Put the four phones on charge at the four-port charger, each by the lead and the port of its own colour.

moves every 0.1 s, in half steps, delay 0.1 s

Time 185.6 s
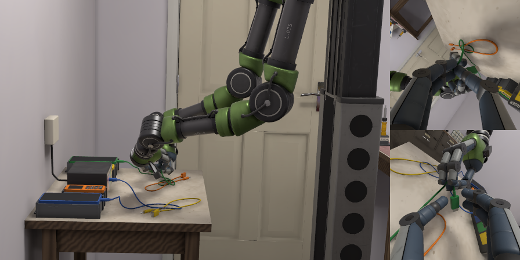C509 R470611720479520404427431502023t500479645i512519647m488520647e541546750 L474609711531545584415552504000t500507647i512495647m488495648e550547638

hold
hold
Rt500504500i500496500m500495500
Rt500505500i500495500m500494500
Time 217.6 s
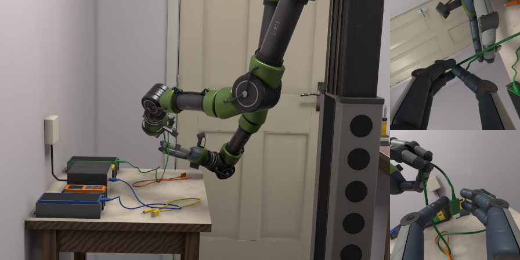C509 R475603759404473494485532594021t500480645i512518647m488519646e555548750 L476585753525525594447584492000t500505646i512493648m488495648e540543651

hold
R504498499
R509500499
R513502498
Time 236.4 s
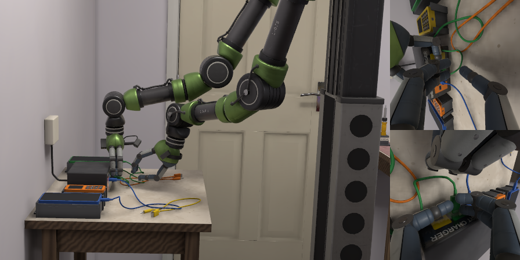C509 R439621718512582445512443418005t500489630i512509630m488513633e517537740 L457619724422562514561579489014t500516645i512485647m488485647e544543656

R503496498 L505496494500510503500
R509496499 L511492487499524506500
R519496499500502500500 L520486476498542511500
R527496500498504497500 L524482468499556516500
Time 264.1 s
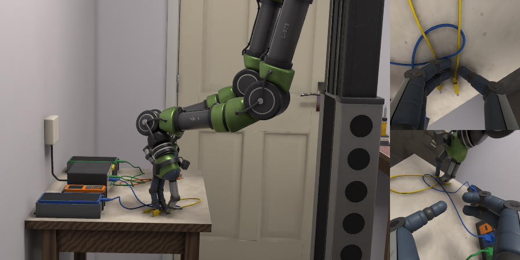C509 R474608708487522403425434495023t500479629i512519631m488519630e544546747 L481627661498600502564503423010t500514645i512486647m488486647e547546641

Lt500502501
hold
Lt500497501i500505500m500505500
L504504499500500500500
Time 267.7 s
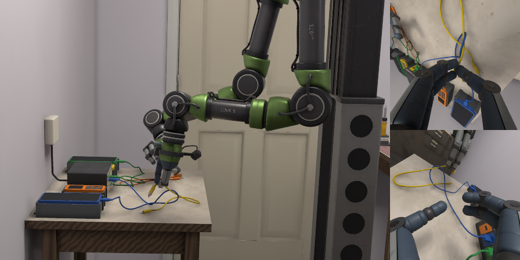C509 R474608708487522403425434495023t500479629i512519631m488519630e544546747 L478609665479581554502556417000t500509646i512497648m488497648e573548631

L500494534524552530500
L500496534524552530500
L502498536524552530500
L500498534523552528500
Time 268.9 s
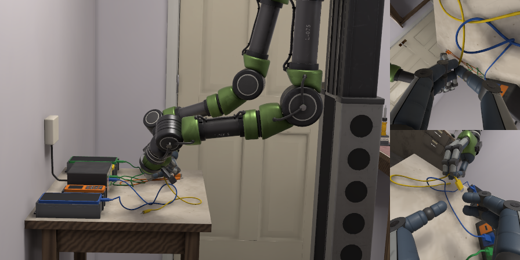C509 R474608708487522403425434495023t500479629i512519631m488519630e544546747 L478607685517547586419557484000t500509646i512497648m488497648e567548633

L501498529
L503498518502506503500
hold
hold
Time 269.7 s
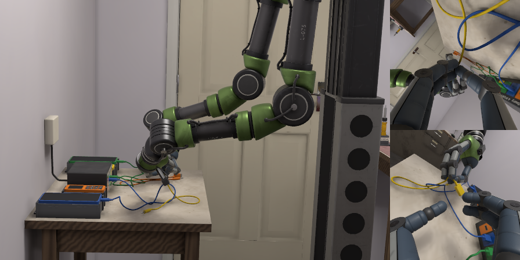C509 R474608708487522403425434495023t500479629i512519631m488519630e544546747 L478607690524544586415552497000t500509646i512497648m488497648e562548633

R497494480525492517500
R497492472532488524500
R498490467539484526500
R495490466541484529500
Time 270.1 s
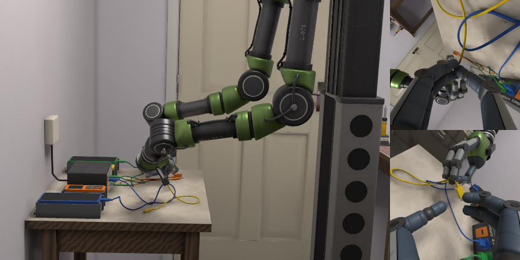C509 R473608705489535407432429481023t500479629i512519631m488519630e548547745 L478607690524544586415552497000t500509646i512497648m488497648e562548633

R495490466541484529500
R495490466538484529500
R496492471532486524500
R498494477526490518500
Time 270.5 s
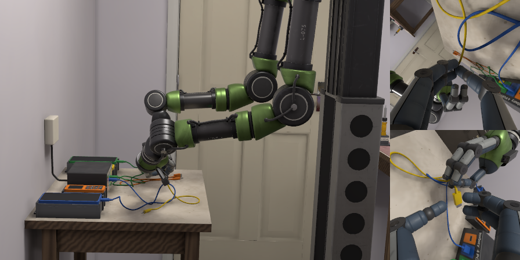C509 R472607699491554417448426458023t500479629i512519631m488519630e553548743 L478607690524544586415552497000t500509646i512497648m488497648e562548633

R501496487515494511500
R501498494
hold
hold
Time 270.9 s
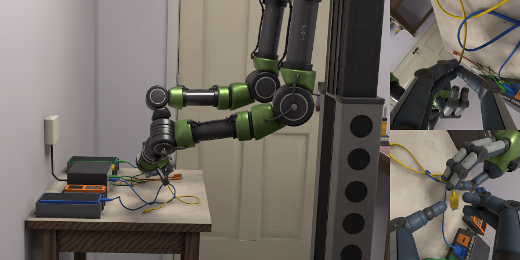C509 R472606697490561422454427449023t500479629i512519631m488519630e555548743 L478607690524544586415552497000t500509646i512497648m488497648e562548633

hold
R501508492493498498500
R500518483486496495500
R500522476486496495500
R500518476
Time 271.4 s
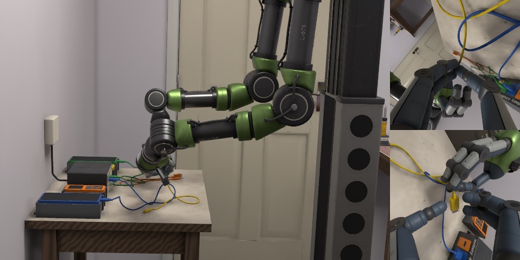C509 R472608695492558419454426452023t500479629i512519631m488519630e553548743 L478607690524544586415552497000t500509646i512497648m488497648e562548633

hold
R501504492
hold
R503500500
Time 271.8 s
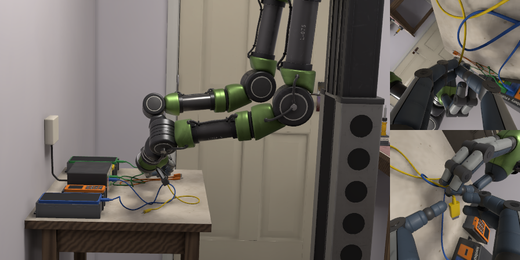C509 R471610693493556417453425453023t500479629i512519631m488519630e551547742 L478607690524544586415552497000t500509646i512497648m488497648e562548633

hold
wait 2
Rt500504500i500496500m500496500
Rt500505500i500495500m500495500
Rt500505500i500495500
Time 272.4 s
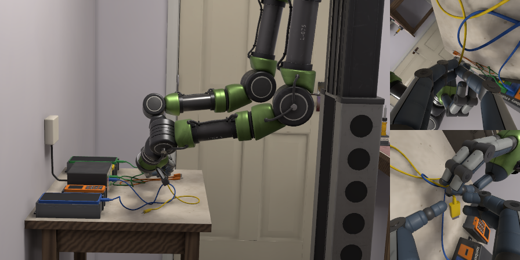C509 R472610693493556417453425453022t500480629i512519631m488518630e551547742 L478607690524544586415552497000t500509646i512497648m488497648e562548633

Rt500505500i500495500m500495500
Rt500499500i500495500m500501500
Rt500501499i500499499m500499499
Rt500504498i500499499m500497498 Li500505498m500505498
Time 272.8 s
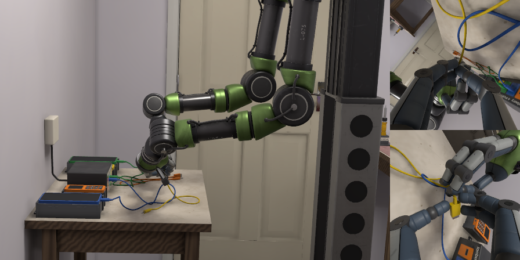C509 R472610693493556417453425453013t500484630i512513631m488515631e551547742 L478607690524544586415552497000t500509646i512497648m488497648e562548633

Rt500505497m500496498 Lt500494498
Ri500499499
Rt500504498i500498499m500496499 L503500500
hold
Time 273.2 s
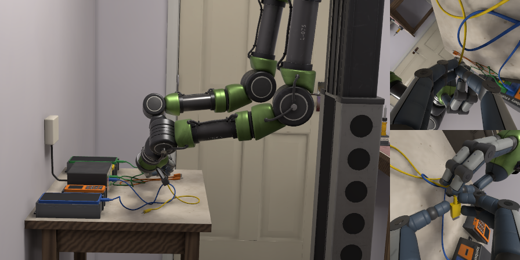C509 R472610693493556417453425453012t500485629i512512630m488515631e551547742 L478607690524544586415552497000t500509646i512497648m488497648e562548633

hold
Rm500495498 Lt500495498i500503498m500503498
Lt500499499i500498499m500498499
Lt500504499i500492499m500493499
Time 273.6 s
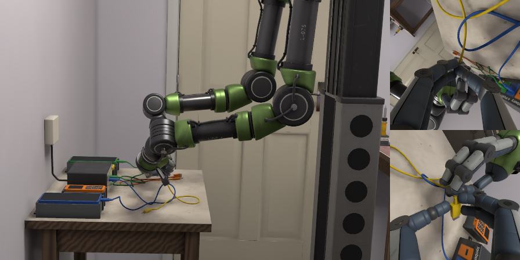C509 R472610693493556417453425453011t500485629i512512630m488515631e551547742 L478607690524544586415552497000t500509646i512497648m488497648e562548633

Lt500506499i500491499m500491499
Lt500506500i500491500m500491500
Lt500503500i500495500m500495500
Li500498500
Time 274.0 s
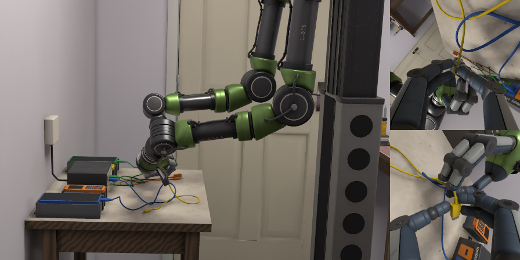C509 R472610693493556417453425453011t500485629i512512630m488515631e551547742 L478607690524544586415552497008t500513645i512488646m488489646e562548633

hold
L500498497
L500496493
L496492488t500503500i500497500m500497500
L493490480
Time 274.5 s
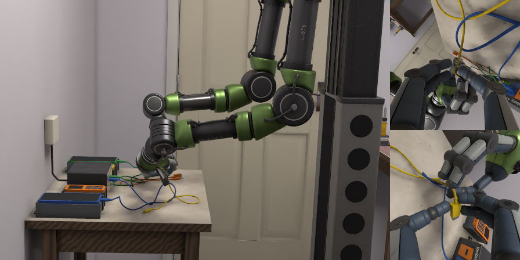C509 R472610693493556417453425453011t500485629i512512630m488515631e551547742 L478607689524544586415552497010t500514646i512487646m488487646e562548633

L490486473
L487482462
R498498504503498500500 L489478454m500499500
R492496513508494504500 L490478453
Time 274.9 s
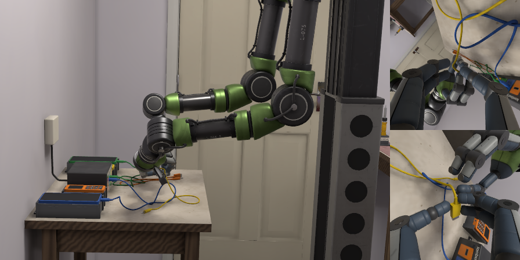C509 R472610693493556417453425453011t500485629i512512630m488515631e551547742 L476605685524544586415552497016t500517646i512484646m488484646e561548633

R479500533515486511500 L492474444
R462508557523476518500 L490468428
R448516575532468524500 L489462414
R442522587537464527500 L488458405
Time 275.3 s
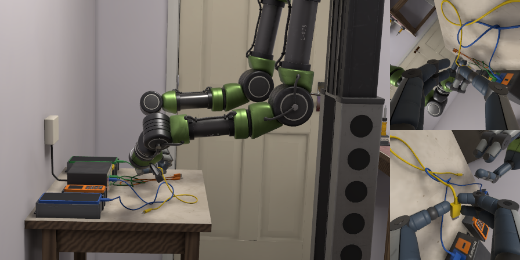C509 R468611698495561421461426445011t500485629i512512630m488515631e548547742 L474601675524544586415552497016t500517646i512484647m488483646e560548633

R437524590541464529500 L485456402
R438526592541464529500 L485456402
R440526584540464528500 L487456401
R443528571536468526500 L488456402
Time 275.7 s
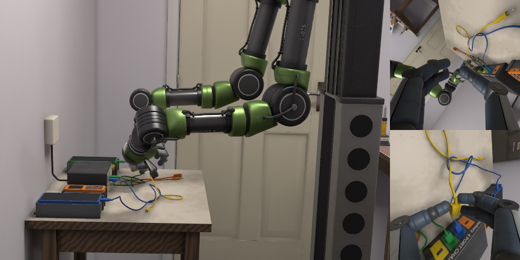C509 R458615713500577436486437424011t500485629i512512630m488515631e541546742 L471594659523544587415552496016t500517646i512484647m488483646e557548631

R450528554530474520500 L488456402
R456528535522482516500 L486456403
R467524519513490511500 L488462412
R478518507 L490468428
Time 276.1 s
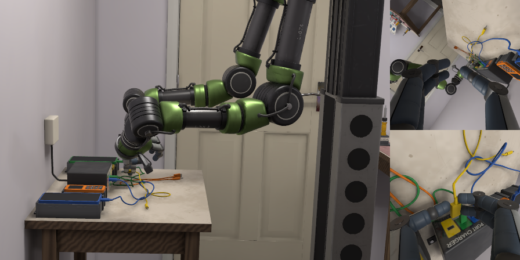C509 R449620724499587451507451413011t500485629i512512630m488515631e535544742 L469587642523544587415552496016t500517646i512484647m488483646e551547627

R488512504 L495478452
R496504501 L500486476
L501494492
hold
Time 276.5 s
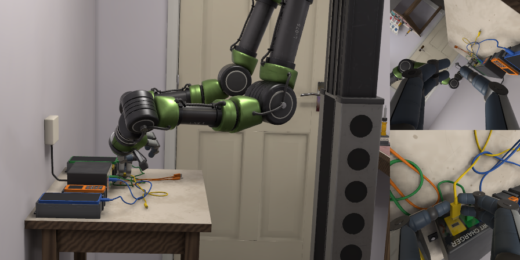C509 R445623724498588453510453412011t500485629i512512630m488515631e532543741 L467582632524544587415552497016t500517646i512484647m488483646e546546624

hold
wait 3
L502498503
hold
hold
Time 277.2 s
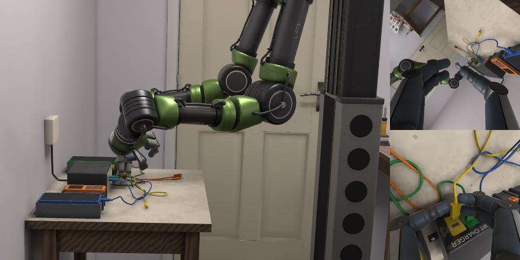C509 R445623724497588453510453412011t500485629i512512630m488515631e532543741 L467582632524544586415552497016t500517646i512484647m488483646e546546624

hold
hold
R496498501498498501500
R491498501495496504500
R487498502494494505500
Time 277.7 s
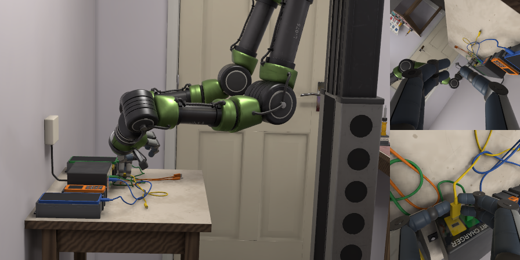C509 R445623724497588453510453412011t500485629i512512630m488515631e532543741 L467582632524544586415552497016t500517646i512484647m488483646e546546624

R485498503
R484498502497498502500
R486498501
R487496499
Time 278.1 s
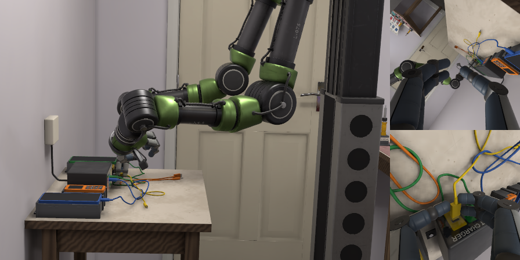C509 R442623725497587450513451414011t500485629i512512630m488515631e530543742 L467582632524544586415552497016t500517646i512484647m488483646e546546624

R488496501
R490496500
R490496500
hold
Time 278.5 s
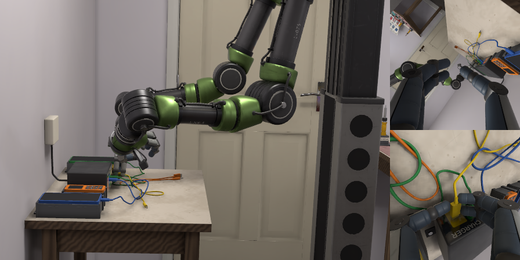C509 R441623725497586450513451414011t500485629i512512630m488515631e528542742 L467582632524544586415552497016t500517646i512484647m488483646e546546624

hold
hold
R494498502497500502500
R494498502492500503500
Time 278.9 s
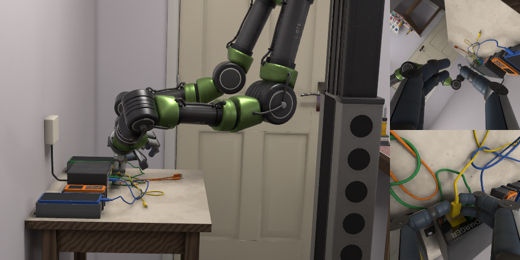C509 R440623724497586450513451414011t500486628i512512630m488515631e527542742 L467582632524544586415552497016t500517646i512484647m488483646e546546624

R496500501487502502500
R496500501484504502500
R493500500487504502500
R490498500490502503500
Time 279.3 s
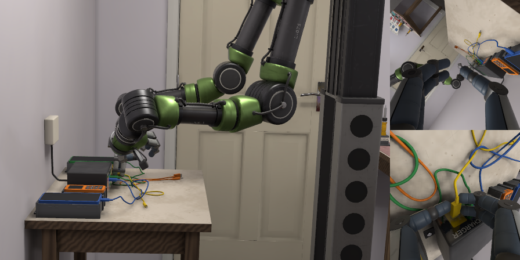C509 R440623724496583444513445418010t500486628i512513630m488515631e527542743 L467582632524544586415552497016t500517646i512484647m488483646e546546624

R488496501
R487496502
hold
hold
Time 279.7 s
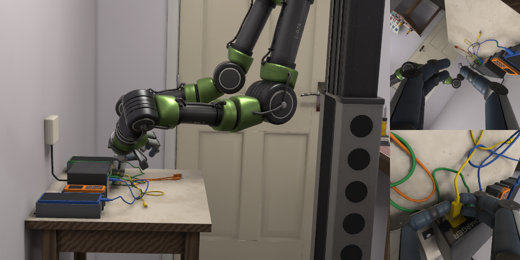C509 R440623724495581441513442419010t500486628i512513630m488515631e527542743 L468582632524544586415552497016t500517646i512484647m488483646e546546624

hold
R492498503
R497498502500500500500
R501498502
R506498501
R511498502
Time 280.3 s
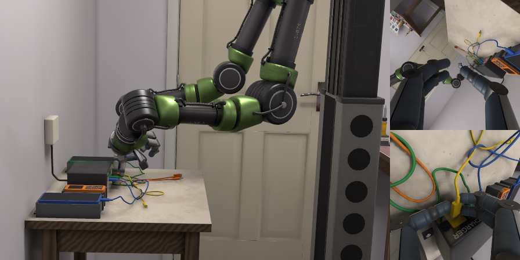C509 R440623724495581441513442419010t500486628i512513630m488514631e527542743 L467582632524544586415552497016t500517646i512484647m488483646e546546624

R514498502
Rt500503499
R508498501t500502500
R506498501500498500500t500501500m500499500
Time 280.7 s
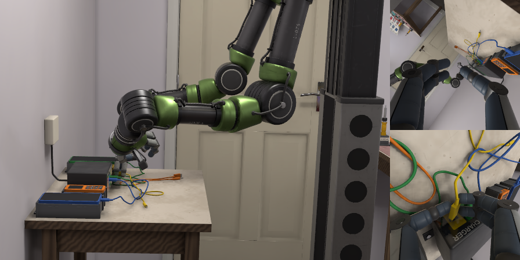C509 R441623724495581441513442419007t500488628i512511630m488512630e529543743 L467582632524544586415552497016t500517646i512484647m488483646e546546624

hold
hold
Rt500501500
R503498500499500498500 L503502508502498496500
